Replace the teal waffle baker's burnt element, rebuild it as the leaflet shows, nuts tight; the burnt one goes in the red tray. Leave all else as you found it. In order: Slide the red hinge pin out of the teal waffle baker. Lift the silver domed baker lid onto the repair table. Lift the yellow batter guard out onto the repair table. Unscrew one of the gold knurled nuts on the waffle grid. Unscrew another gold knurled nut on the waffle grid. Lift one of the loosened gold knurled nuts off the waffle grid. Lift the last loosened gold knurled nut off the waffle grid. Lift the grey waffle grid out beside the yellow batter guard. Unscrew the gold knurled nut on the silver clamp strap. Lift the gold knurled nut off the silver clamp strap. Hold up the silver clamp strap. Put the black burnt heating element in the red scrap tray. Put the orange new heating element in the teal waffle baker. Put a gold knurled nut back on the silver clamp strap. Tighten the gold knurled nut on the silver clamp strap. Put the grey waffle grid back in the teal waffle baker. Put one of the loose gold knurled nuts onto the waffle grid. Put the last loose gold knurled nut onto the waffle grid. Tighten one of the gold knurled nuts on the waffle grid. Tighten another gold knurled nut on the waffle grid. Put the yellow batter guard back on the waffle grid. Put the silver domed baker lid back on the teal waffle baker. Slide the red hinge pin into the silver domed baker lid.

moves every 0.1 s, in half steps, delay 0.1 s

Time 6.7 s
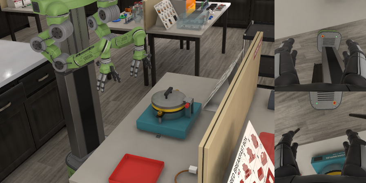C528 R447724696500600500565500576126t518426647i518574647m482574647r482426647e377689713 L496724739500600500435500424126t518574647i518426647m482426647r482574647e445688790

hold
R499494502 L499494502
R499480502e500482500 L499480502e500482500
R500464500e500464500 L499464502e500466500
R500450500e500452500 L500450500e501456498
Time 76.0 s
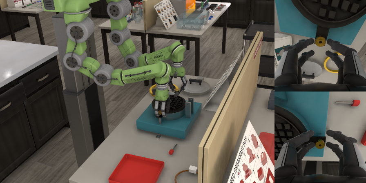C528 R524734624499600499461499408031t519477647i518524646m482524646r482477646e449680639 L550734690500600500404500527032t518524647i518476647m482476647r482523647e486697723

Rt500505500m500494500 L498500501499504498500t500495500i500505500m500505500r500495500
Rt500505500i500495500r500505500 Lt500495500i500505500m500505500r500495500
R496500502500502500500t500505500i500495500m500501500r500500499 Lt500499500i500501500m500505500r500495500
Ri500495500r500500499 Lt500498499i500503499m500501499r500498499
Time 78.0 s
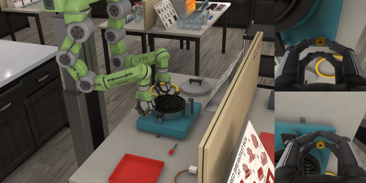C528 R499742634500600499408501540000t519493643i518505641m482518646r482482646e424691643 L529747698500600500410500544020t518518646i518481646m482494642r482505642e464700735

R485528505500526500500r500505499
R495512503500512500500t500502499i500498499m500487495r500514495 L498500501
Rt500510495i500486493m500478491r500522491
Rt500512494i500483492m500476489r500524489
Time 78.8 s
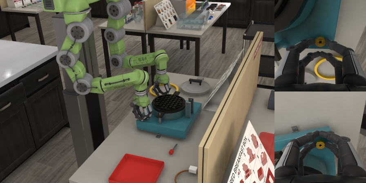C528 R496748635500600499419500559000t519493643i518504641m482518646r482482646e420693644 L528749699500600500411500545020t518518646i518481646m482494642r482505642e462700736

Rt500476503i500527505m500512500r500488500 Lt500501500
Rt500477503i500527504m500515500r500485500 L500498500t500502500i500499500m500498500r500502500
R502490499m500515500r500485500 L504490498t500502500i500499500m500498500r500502500
R508478498500498500500m500507500r500493500 L506478495t500504500i500496500m500495501r500505501
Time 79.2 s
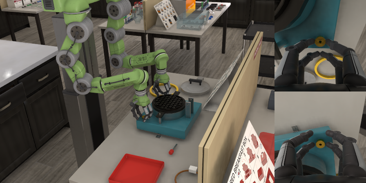C528 R496748635500600499419500559038t519472646i518526646m482526646r482474646e420693644 L528748699500600500411500545025t518520647i518479647m482492642r482507643e462700736

R519458493500496500500t500499500i500502500 L514458488t500509500i500490500m500485503r500516503
R530438489500494500500 L524440481t500512499i500487499m500479503r500522503
R550432484500490500500 L541434471t500509500i500491500m500481503r500519503e557480467
R566438480500486500500 L556438461r500512502e569464459
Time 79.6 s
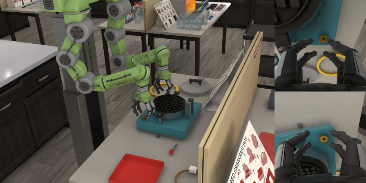C528 R499739634500600499418501557051t519466646i518533646m482534646r482466646e425691643 L531740696501600500411501545041t518529647i518471647m482480645r482520645e467700733

R575458476500484500500 L563456455i500499500m500494501r500506501e571462458
R577480475500484500500 L564478453e565470461
R563494478500488500500 L551492463m500498500
R540498487499492498500 L533498477
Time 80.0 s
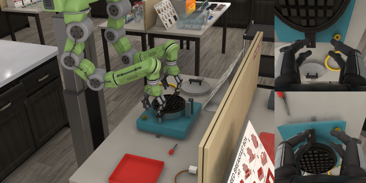C528 R515731629500600499412500548051t519467646i518533646m482534646r482466646e441687641 L544731687500600500410500545050t518533647i518467647m482468647r482532647e481693725

R515500495499496498500 L513500489
hold
R496498502
hold
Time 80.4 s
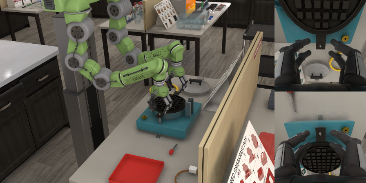C528 R521731627499600499410500545051t519467646i518533646m482534646r482466646e446686640 L549731684500600500410500545050t518533647i518467647m482467646r482532647e486692722

hold
hold
L502500499
R500504500 L500502500
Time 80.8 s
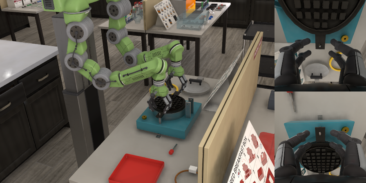C528 R521731627500600499410500545051t519467646i518533646m482534646r482466646e447686640 L548731684500600500411500545050t518533647i518467647m482467646r482532647e486692722

L498502501
hold
hold
R496508502500498500500 L498508501
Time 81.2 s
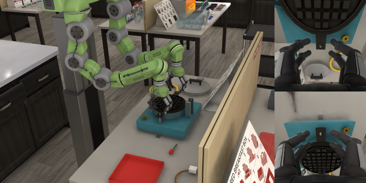C528 R521731627500600499410500545051t519467646i518533646m482534646r482466646e447686640 L549731684500600500410500545050t518533647i518467647m482467646r482532647e486692722

R496518504502496499500 L496518502498498501500
R496526504 L496526502
R497530504 L496530502500498500500
R497526504 L498526501
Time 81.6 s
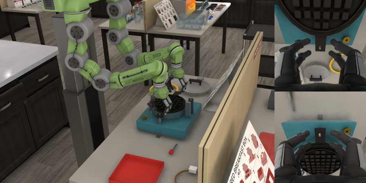C528 R521734628500600500410500543051t519467646i518533646m482534646r482466646e446688640 L549734684500600499410500544050t518533647i518467647m482467646r482532647e485694723

R498520501 L497520499
R498510501 L498510501
L498502501500500500500
L498498501
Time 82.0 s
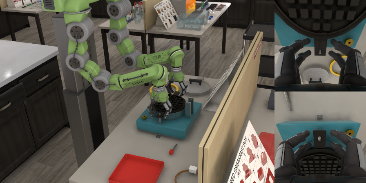C528 R520739628500600500410500543051t519467646i518533646m482534646r482466646e445689640 L548739684500600500410500543050t518533647i518467647m482467646r482532647e484695723

hold
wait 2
L496498502
R496498500
hold
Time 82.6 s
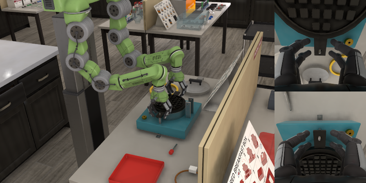C528 R520739628500600500410500543051t519467646i518533646m482534646r482466646e445689640 L548739684500600500410500543050t518533647i518467647m482467646r482532647e484695723

hold
R498498501
L498498501
Rt500505500i500495500m500495500r500505500 Lt500494500i500505500m500505500r500494500
R503500501t500511500i500489500m500489500r500511500 L500498500500502500500t500488500i500511500m500511500r500489500
R503500501501502502500t500511500i500489500m500488500r500511500 Lt500487500i500512500m500512500r500488500
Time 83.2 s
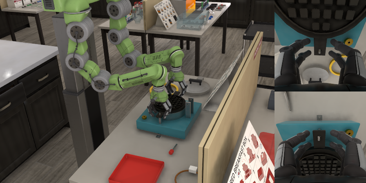C528 R520739628500600500410500543049t519467646i518533646m482533646r482467646e445689640 L548739684500600500410500543049t518532647i518468647m482468646r482532647e484695723

Rt500511500i500489500m500488500r500511500 Lt500495500i500508500m500508500r500496500
Rt500503499i500496499m500496499r500504499 Lt500496498i500506498m500505498r500494498
Rt500506498i500491497m500491497r500509497 Lt500491496i500511496m500511496r500488495
Rt500511496i500484494m500485494r500516494 Lt500486495i500516494m500516494r500481493
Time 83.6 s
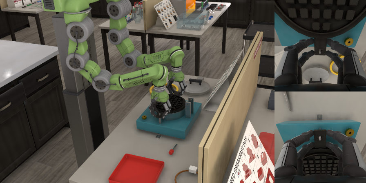C528 R521739628499600500410499544029t519478647i518523647m482522647r482477647e446689640 L549739684500600500410500544030t518523647i518477647m482477647r482523647e485695723

Rt500511496m500485494
R498492501 L498492501t500488496m500516495
R498480501m500486495 L498480501i500516495r500484495
R498460501 L498460501
